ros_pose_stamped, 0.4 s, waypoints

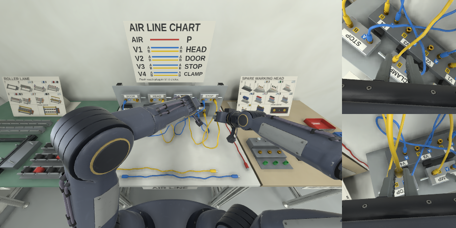R 494 -255 197, 74 14 -65, 1 97 22, 14. L 560 -118 214, 74 -25 -62, -17 83 -54, 25. Base. Camera 55 -2 626, 74 -1 -67, -1 -100 0
right_pose: {position: {x: 0.4939, y: -0.2545, z: 0.1974}, orientation: {x: 0.050, y: 0.908, z: 0.102, w: 0.403}}
right_gripper: {position: 0.0141}
left_pose: {position: {x: 0.5598, y: -0.1178, z: 0.2142}, orientation: {x: -0.190, y: 0.881, z: -0.224, w: 0.372}}
left_gripper: {position: 0.0249}
base: {forward: 0.0000, left: 0.0000, turn_left: 0.000}

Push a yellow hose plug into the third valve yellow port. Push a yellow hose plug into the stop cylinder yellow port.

right_pose: {position: {x: 0.5381, y: -0.1708, z: 0.1471}, orientation: {x: 0.056, y: 0.907, z: 0.117, w: 0.401}}
right_gripper: {position: 0.0001}
left_pose: {position: {x: 0.5167, y: 0.0316, z: 0.2014}, orientation: {x: -0.264, y: 0.878, z: -0.167, w: 0.362}}
base: {forward: 0.0002, left: -0.0001, turn_left: 0.000}
